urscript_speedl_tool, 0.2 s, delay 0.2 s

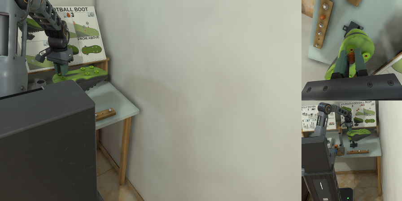R -343 458 819, 1 100 0, -97 0 22, 16. Base. Camera 689, 8 57 82, 99 -14 0

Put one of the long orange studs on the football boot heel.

speedl(in_tool([0.001, 0.001, 0.028, 0.00, 0.00, 0.00]), a=5)
rq_move(230)
set_base([0.000, 0.000, 0.00])
